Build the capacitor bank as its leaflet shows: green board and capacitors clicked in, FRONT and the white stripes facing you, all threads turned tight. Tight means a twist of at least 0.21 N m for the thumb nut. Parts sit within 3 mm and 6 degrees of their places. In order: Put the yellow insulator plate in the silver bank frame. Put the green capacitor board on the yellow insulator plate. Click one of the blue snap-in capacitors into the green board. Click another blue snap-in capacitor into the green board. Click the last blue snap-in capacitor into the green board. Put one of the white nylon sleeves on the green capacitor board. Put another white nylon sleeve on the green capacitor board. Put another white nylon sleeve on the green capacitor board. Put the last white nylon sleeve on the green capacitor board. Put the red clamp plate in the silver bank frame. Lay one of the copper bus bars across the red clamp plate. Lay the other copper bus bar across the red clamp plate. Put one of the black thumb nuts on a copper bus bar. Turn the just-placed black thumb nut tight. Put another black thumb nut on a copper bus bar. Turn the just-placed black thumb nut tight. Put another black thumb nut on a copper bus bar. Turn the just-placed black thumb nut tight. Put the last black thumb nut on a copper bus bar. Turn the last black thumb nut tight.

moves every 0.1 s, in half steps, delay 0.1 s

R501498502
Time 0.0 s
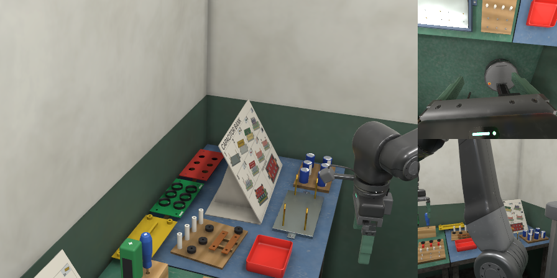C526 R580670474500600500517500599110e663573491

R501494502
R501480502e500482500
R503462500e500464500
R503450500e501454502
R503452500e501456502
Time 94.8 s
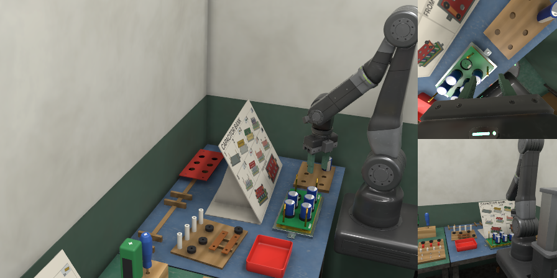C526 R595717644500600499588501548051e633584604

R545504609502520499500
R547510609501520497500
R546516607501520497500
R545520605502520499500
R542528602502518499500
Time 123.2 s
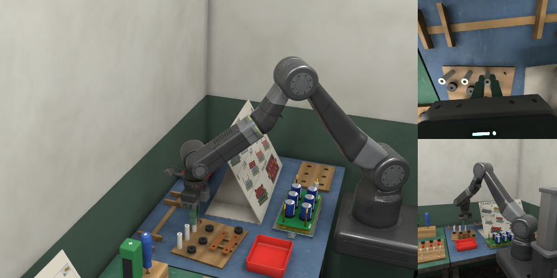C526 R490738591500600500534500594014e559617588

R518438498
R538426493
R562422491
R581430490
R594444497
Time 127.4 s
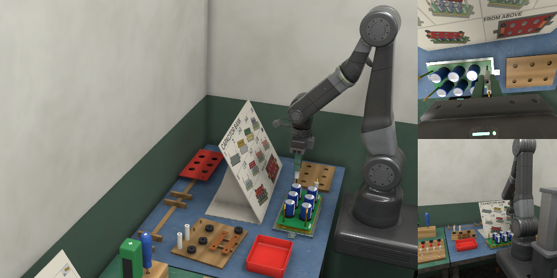C526 R579720646500600500534500594014e619586610

R500512500
R500506500
hold
hold
R500518500
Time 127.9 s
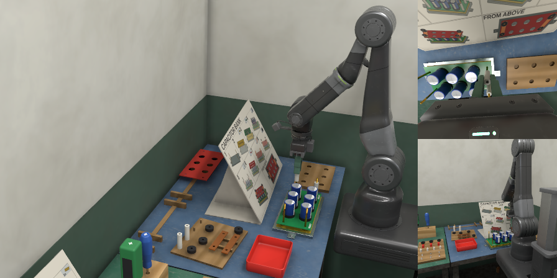C526 R579722646500600500534500594014e616586611

R500536500
R500546500
R502544499
R502532499
R500516500
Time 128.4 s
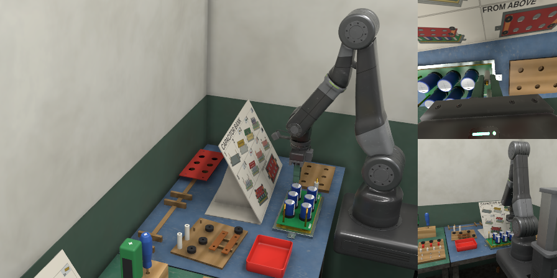C526 R579732646500600500534500594014e606589616

R500506500
R500504500500500500510
R500502500500500500509
hold
hold
hold
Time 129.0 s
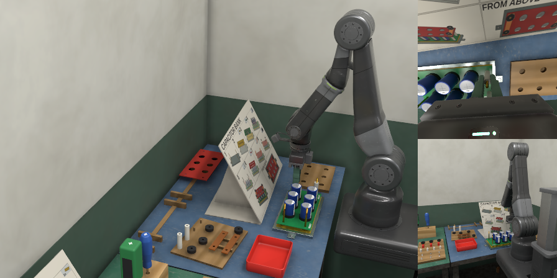C526 R579733646500600500534500594014e603590617

R502500499
hold
hold
hold
R500478500
R497454497500500500508
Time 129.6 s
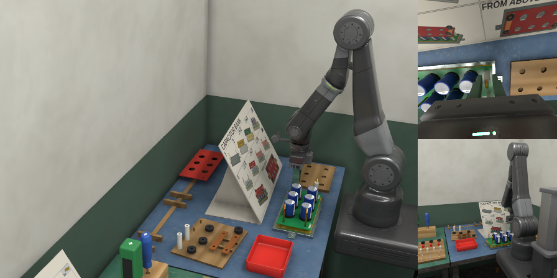C526 R579733646500600500534500594023e603590617

R483436481
R464432464
R445446445
R433466430
R428482421
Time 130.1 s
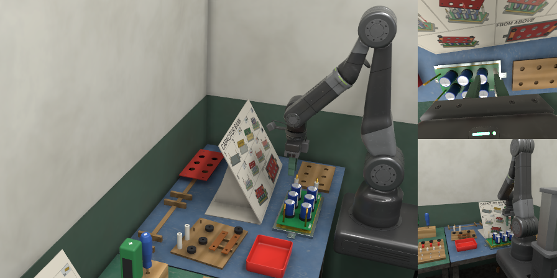C526 R572719639500600500534500594031e617586608

R429488419
R431494418
R431498418
R429502419
R429502419
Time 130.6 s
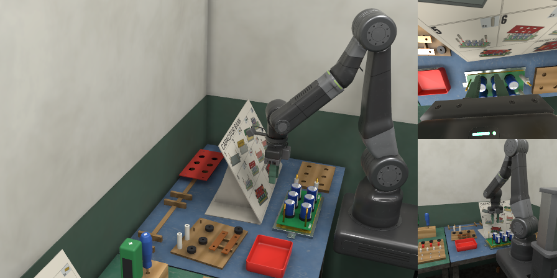C526 R553716618500600500534499594031e611587602

R427504420
R425504420
R423504425
R421504432
R411502446
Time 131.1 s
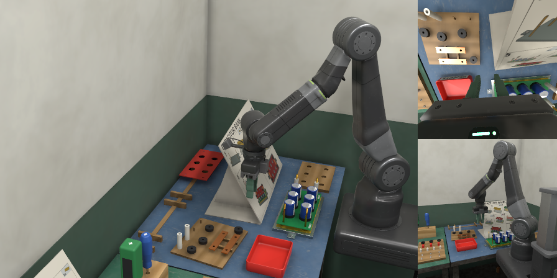C526 R533716597500600500534500594031e597591594

R404500457
R399498472
R397498479
R398506481
R403516477
